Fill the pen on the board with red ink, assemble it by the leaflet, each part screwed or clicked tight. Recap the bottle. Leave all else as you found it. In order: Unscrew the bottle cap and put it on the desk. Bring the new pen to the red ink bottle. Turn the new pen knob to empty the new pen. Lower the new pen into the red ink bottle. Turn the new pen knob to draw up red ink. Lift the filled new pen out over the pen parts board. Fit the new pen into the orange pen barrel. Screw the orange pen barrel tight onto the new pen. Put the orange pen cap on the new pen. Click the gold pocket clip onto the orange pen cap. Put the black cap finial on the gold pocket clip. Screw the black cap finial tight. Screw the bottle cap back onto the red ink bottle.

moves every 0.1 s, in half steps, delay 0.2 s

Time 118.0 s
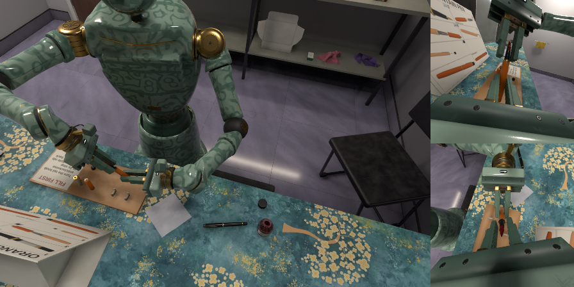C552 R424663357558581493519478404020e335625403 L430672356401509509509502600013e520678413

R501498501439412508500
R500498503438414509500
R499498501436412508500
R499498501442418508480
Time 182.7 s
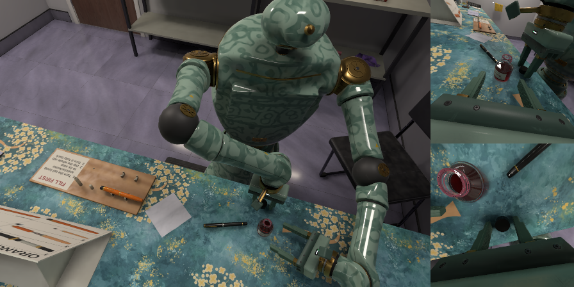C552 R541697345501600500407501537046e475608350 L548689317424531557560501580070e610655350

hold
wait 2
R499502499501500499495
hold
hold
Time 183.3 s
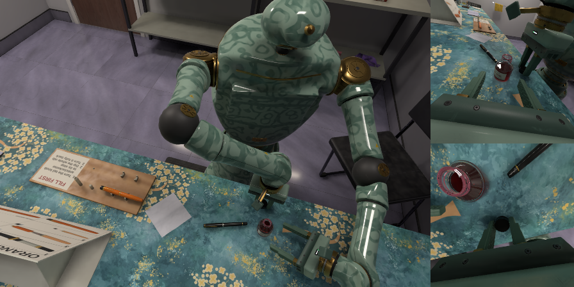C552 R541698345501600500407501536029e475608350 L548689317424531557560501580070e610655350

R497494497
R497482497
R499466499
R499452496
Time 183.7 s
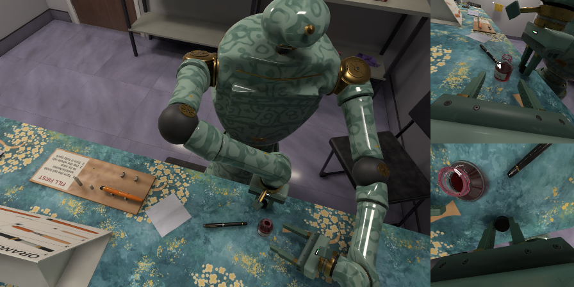C552 R541697345501600500407501536029e475607350 L548689317424531557560501580070e610655350

R497444489500492500500
R496442482501480501500
R494448466501462501500
R495458451500444500500
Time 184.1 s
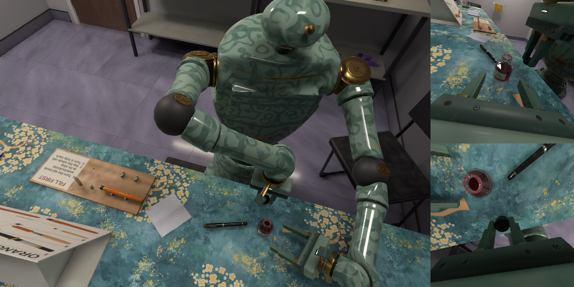C552 R541686344501600500406501534029e473601352 L548689317424531557560501580070e610655350

R494478438500430500500
R494498432499424501500
R494506438499432501500
R494508452500448500500
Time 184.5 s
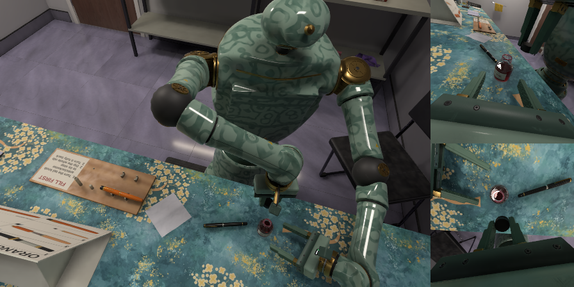C552 R540677335501600501400501494029e472597354 L548689317424531557560501580070e610655350

R494508469500466500500
R497506483499482499500
R498504490
hold
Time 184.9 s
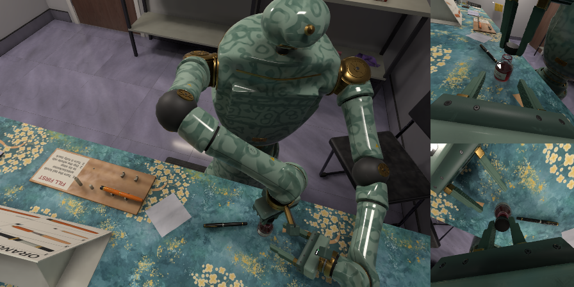C552 R539678324501600501410501456029e475600352 L548689317424531557560501580070e610655350

hold
hold
hold
L490506499
R499506499 L484506504
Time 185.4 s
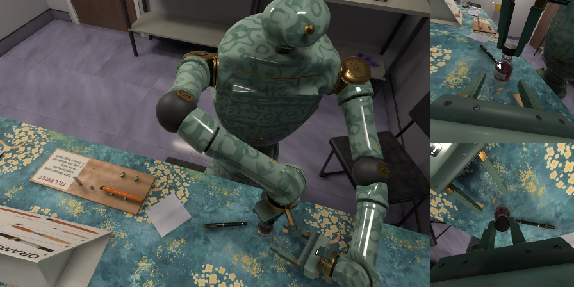C552 R539678323501600500412501453029e475600352 L548689317424531557560501580070e610655350

R497510500 L476508513
R497512500 L468510522
L463512523
R499506499 L465510522500498500500
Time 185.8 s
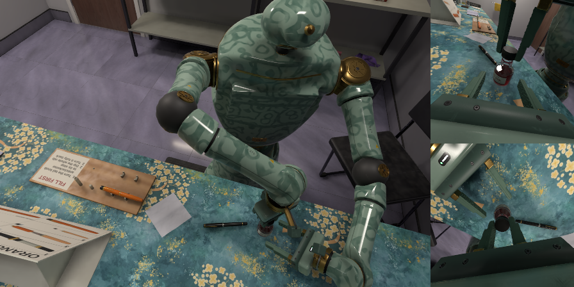C552 R539679324501600500412501453029e474601352 L544689320424531557560501580070e612657351

L473508516
L483508509
R497504497 L489506503
hold
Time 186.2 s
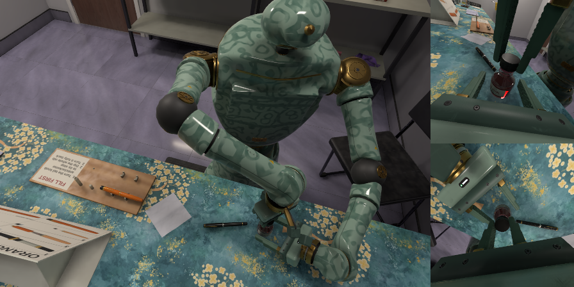C552 R540679324501600500412501453029e474601352 L538690325423531556559501580070e613661353

hold
L499504496501500501466
hold
hold
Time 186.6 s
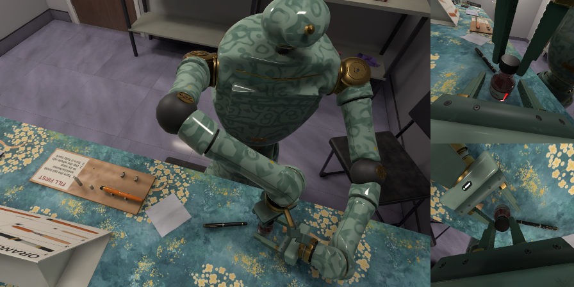C552 R539680324501600500412501453029e474601352 L537691325423531556559501580070e613662354

hold
hold
R499508499
R499514499
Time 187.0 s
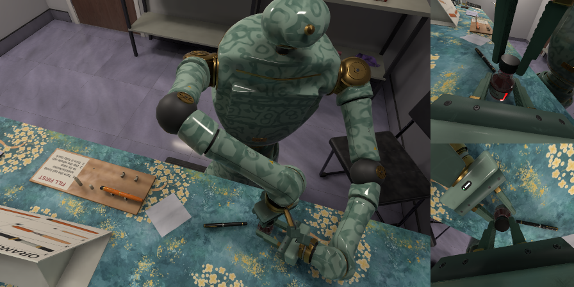C552 R539680324501600500412501453029e474601352 L537691325423530557559501580045e613662354

R499516499
R497516497
hold
R499506499
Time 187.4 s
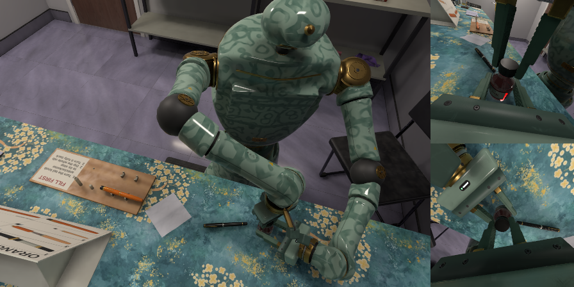C552 R540682324501600500412501453029e475602352 L537691325423530557559501580045e613662354

hold
hold
hold
R499504499501546499500
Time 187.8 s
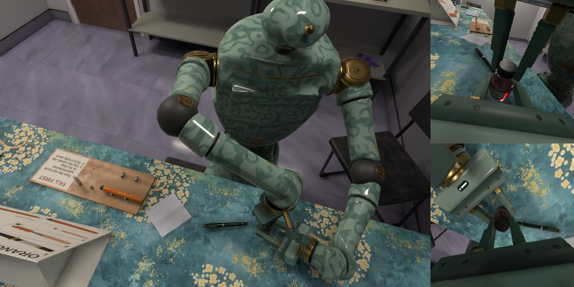C552 R539682324501600500412501453029e475603351 L537691325423530557559500580045e613662354

R499504499501592499500
R499504499500604497500
R499504499500608497500e521488501
R499504499500608497500
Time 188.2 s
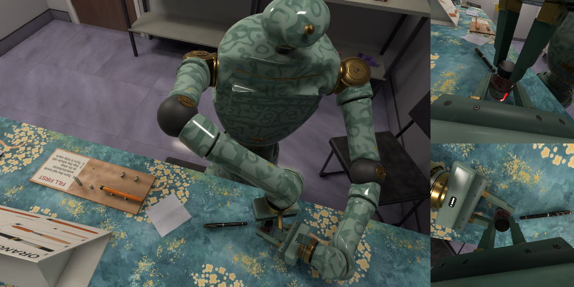C552 R539683324501600499400501496029e475603351 L537691325423530557560500580045e613662354

R500504497500606497500 L499504496500500500500
R500504497501608499500
R500504497500608500500
R499502499499608499500
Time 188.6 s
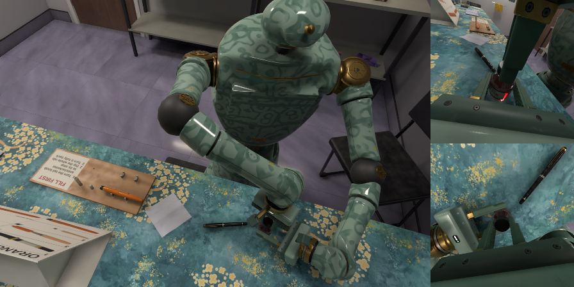C552 R540683324501600499429501570029e475602352 L537691325423530557560500580045e613662354

R497502497499608499500
R497504497499608499500
R497504497499608499500
R497504497500608500500
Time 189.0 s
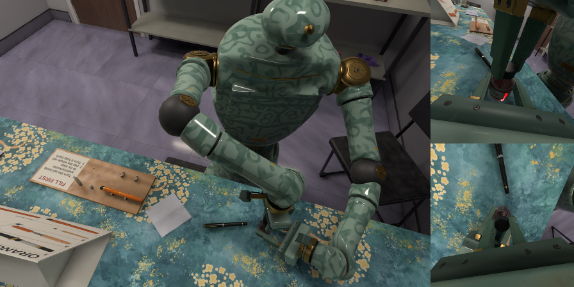C552 R540683324500600499504501600029e476602351 L537691325423530557560501580045e613662354

R497504497500608500500
R497504497497608500500
R497504497499610501500
R497504497500608500500
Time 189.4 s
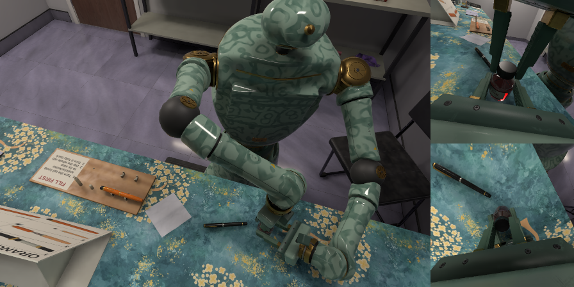C552 R540683324499600500576501565029e476603351 L537691325423530557560501580045e613662354

R497504497500608500500
R497504497499608501500
R499504499499608501500e521490501
R497504500500608500500
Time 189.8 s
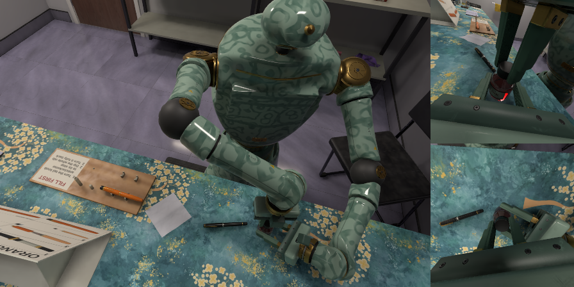C552 R539683323499600501599501487029e476604351 L537691325423530557560501580045e613662354

R497504500500608500500
R497504497500608500500 L497504494
R499502499500608500500
R499502499500608500500
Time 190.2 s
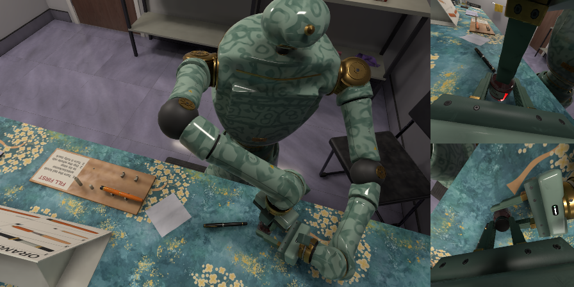C552 R539683324500600501558501418029e475604351 L537691325423530557560501580045e613662354

R497502500501608499500
R497504500501608499500
R499504499501600499500e511508497
R499502499501562499500
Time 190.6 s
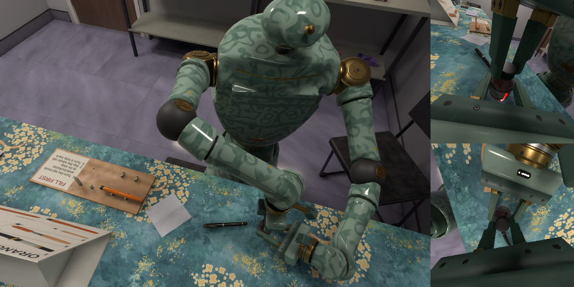C552 R539683324501600501479501402029e474605351 L537691325423530557560500580045e613662354

hold
hold
R499502499501500501500
hold
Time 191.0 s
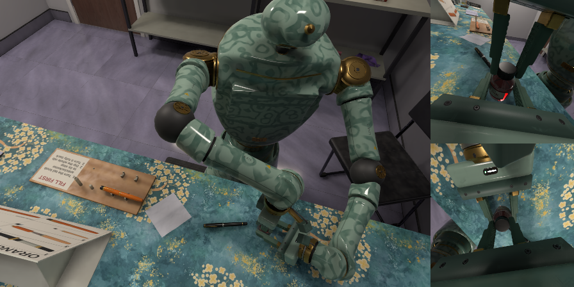C552 R539683324501600500444501417029e473607350 L537691325423530557560500580045e613661354

hold
R497502500501496499513
R499502499501486499500
R499502499501448499500
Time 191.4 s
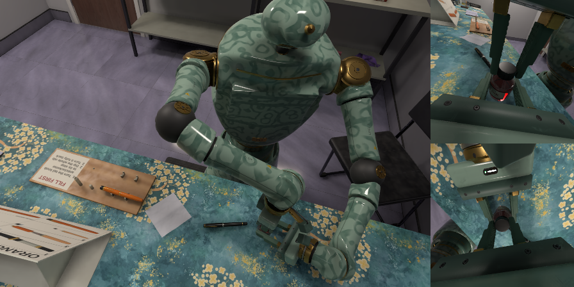C552 R539683324501600500444501417029e473607350 L537691325423530557560500580045e613662354

R499504499501412501500
R497504497501396501500
R497504497501392501500
R497504497500392500500
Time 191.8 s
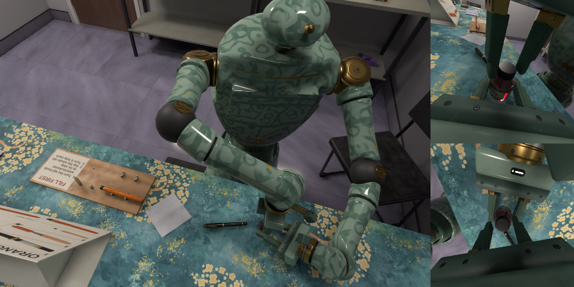C552 R540683324501600502489502401042e474607350 L537691325423530557560500580045e613662354

R499504499501392499500
R499504499501392501500
R497502497501392501500
R497502497501392501500
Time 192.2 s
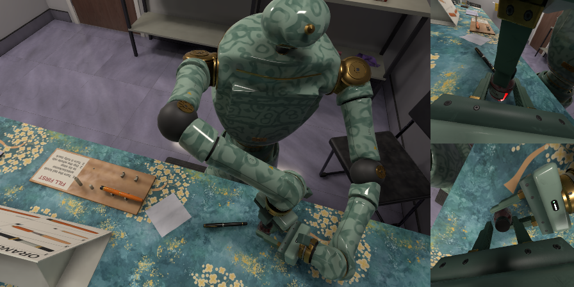C552 R539683324499600502566502425042e475606350 L537691325423530557560500580045e613662354

R497504497500392500500
R499504499501392499500
R497502497503392500500
R497502497501392501500
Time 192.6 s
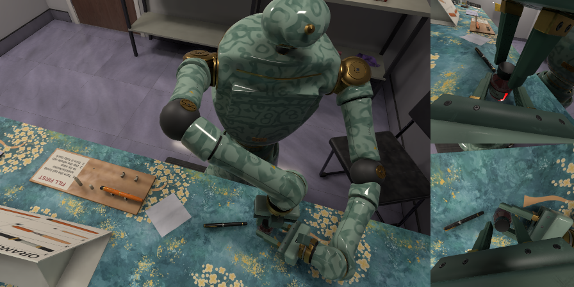C552 R539683324498600501600502498042e476605351 L537691325423530557560501580045e613662354

R499502499500400500482
R499502499501442499500
R500504497501494499500
R500504497500550500500
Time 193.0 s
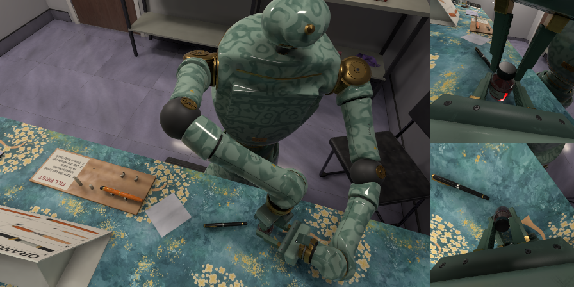C552 R539683324497600500575502567029e476604351 L537691325423530557560501580045e613662354

R499504499500590500493
R497504497499604499504
R497504497497608500500
R497504497497608500500
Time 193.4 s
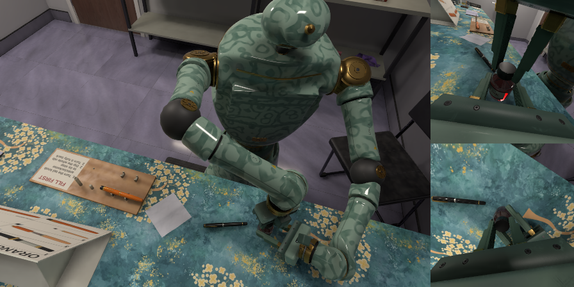C552 R539683324498600501596502528029e476605351 L537691325423530557560500580045e613662354

R499504499499608499500
R497504497499608499500
R497502497500610500500
R497502497500610500500e517492500
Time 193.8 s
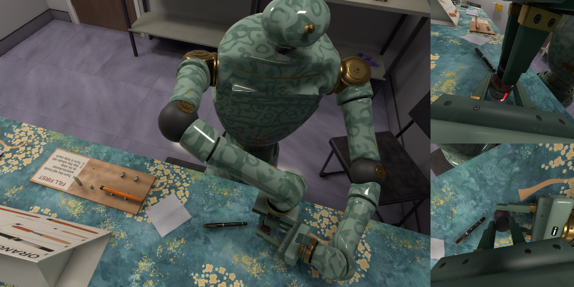C552 R539683324499600502586502449029e475606350 L537691325423530557560501580045e613661354

R499502499499608501500
R499502499499608501500
R496502499500610500500
R496502499500612500500
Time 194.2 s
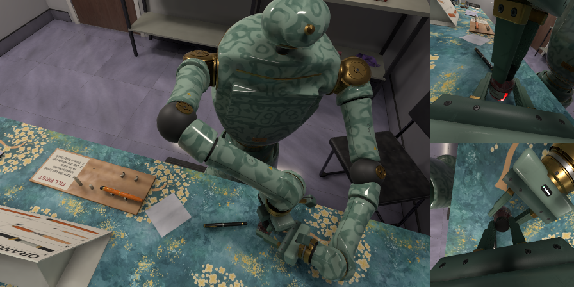C552 R540683324500600502521502402029e474607350 L537690325424530557560501580045e613662354

R497504497500604500500
R500504497500564500500
R497504497500526500500
R497504497
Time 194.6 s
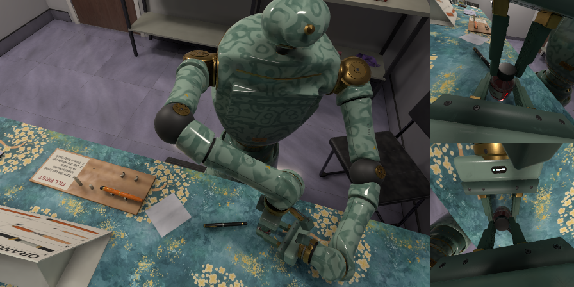C552 R539683324501600501449502414030e473608350 L538691326425530558561501579044e612661353

hold
R497504497500504500521 L497504494500496500526
hold
hold
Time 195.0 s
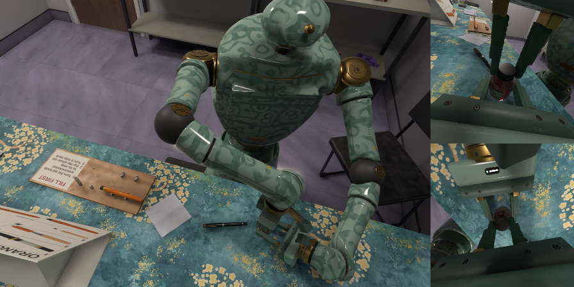C552 R539683324501600501445502416030e473608350 L537691326424530558561501579047e612661353

hold
R499500499 L499504493
R499492499 L504502490
R499482499 L511500486
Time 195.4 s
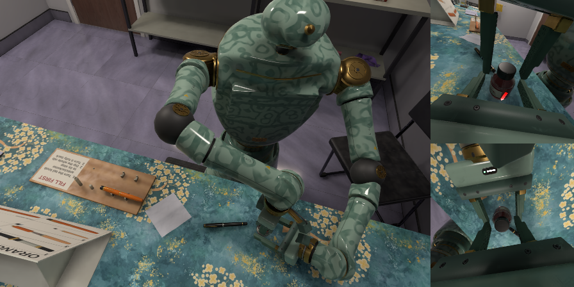C552 R539683324501600501444502417050e473608350 L537691325424530557560501580070e613662354

R500466503496492501500 L524498476
R502452510492480503540 L534494466
R505442524480458509500 L539486463
R507438538470438513500 L541478461
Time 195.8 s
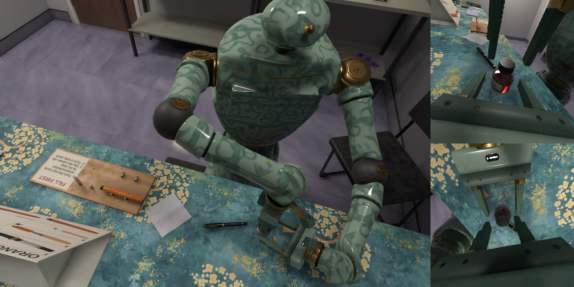C552 R540677324500600499448499415051e472605351 L542689322423530557560501580070e613660353

R508440547466426520500 L541466461
R508446547466424526500 L538454464500500500520
R505458535473442524500 L532448467
R503474523483462517500 L528450471
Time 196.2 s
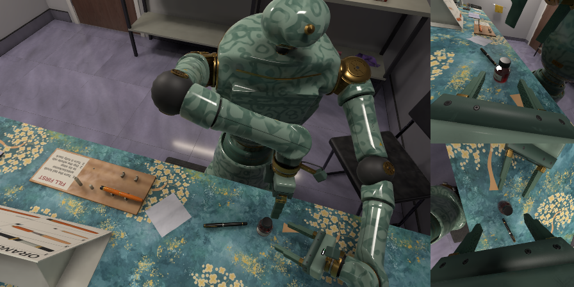C552 R542663333495597474495474404090e473591356 L551682315423530557560501580070e613653350

R500490508494482509500 L515462479501500499500
L507478484
L503490489
hold
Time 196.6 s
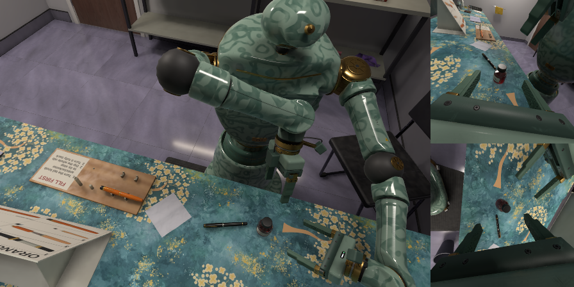C552 R543658338493592462522465409090e476581362 L557672311423530557560501580090e613645347

hold
hold
hold
hold
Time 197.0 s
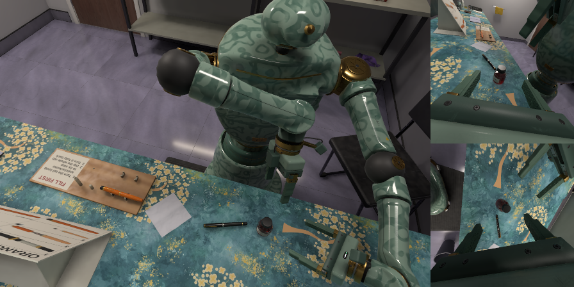C552 R543658338493593463521465409090e476581362 L557671310423530557560500580090e613644347

hold
hold
hold
hold
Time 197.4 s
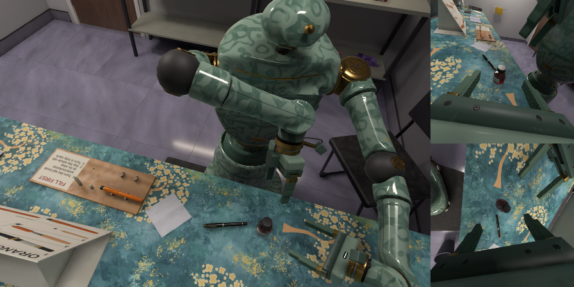C552 R543658338493593463521465409090e476581362 L557671310423530557560500580090e613644347

hold
hold
hold
hold
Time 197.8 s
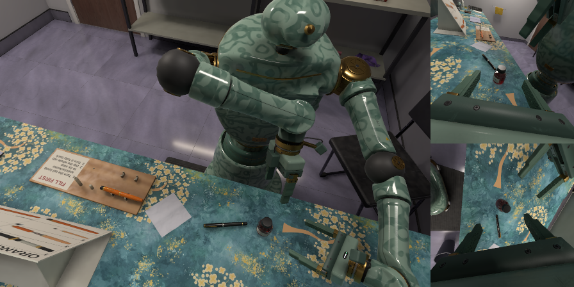C552 R543658338493593463521465409090e476581362 L557671310423530557560500580090e613644347

done
